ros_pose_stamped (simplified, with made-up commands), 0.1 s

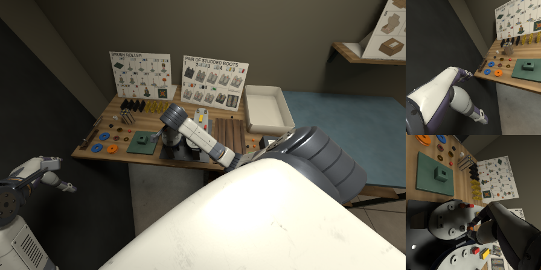R 512 -216 152, 1 -35 -94, 100 7 -1, 1, tips 15 35 124, 16 57 126, 6 45 63, -10 42 56, -22 42 51. L 497 198 253, 18 -9 -98, -98 -8 -18, 96, tips 15 12 123, 21 -106 124, 4 -106 125, -13 -107 122, -28 -104 102. Base. Head -40 54. Camera 106 -46 671, 45 -37 -81, -64 -77 0
right_pose: {position: {x: 0.5120, y: -0.2158, z: 0.1521}, orientation: {x: 0.670, y: 0.721, z: -0.124, w: 0.125}}
right_gripper: {position: 0.0009}
right_thumb: {thumb_x: 0.0150, thumb_y: 0.0351, thumb_z: 0.1244}
right_index: {index_x: 0.0159, index_y: 0.0565, index_z: 0.1261}
right_middle: {middle_x: 0.0063, middle_y: 0.0454, middle_z: 0.0629}
right_ring: {ring_x: -0.0105, ring_y: 0.0421, ring_z: 0.0562}
right_little: {little_x: -0.0218, little_y: 0.0415, little_z: 0.0511}
left_pose: {position: {x: 0.4968, y: 0.1975, z: 0.2528}, orientation: {x: -0.730, y: 0.676, z: -0.099, w: 0.028}}
left_gripper: {position: 0.0960}
left_thumb: {thumb_x: 0.0151, thumb_y: 0.0120, thumb_z: 0.1231}
left_index: {index_x: 0.0211, index_y: -0.1057, index_z: 0.1242}
left_middle: {middle_x: 0.0040, middle_y: -0.1062, middle_z: 0.1253}
left_ring: {ring_x: -0.0125, ring_y: -0.1069, ring_z: 0.1215}
left_little: {little_x: -0.0281, little_y: -0.1044, little_z: 0.1022}
base: {forward: 0.0000, left: 0.0000, turn_left: 0.000}
head: {pan: -0.689, tilt: 0.948}

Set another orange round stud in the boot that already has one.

right_pose: {position: {x: 0.5117, y: -0.2161, z: 0.1508}, orientation: {x: 0.670, y: 0.722, z: -0.121, w: 0.126}}
right_gripper: {position: 0.0000}
right_thumb: {thumb_x: 0.0160, thumb_y: 0.0464, thumb_z: 0.1211}
right_index: {index_x: 0.0175, index_y: 0.0442, index_z: 0.1219}
right_middle: {middle_x: 0.0063, middle_y: 0.0454, middle_z: 0.0627}
right_ring: {ring_x: -0.0102, ring_y: 0.0420, ring_z: 0.0563}
right_little: {little_x: -0.0211, little_y: 0.0407, little_z: 0.0517}
left_pose: {position: {x: 0.4967, y: 0.1975, z: 0.2529}, orientation: {x: -0.730, y: 0.676, z: -0.100, w: 0.028}}
base: {forward: -0.0001, left: 0.0000, turn_left: 0.000}
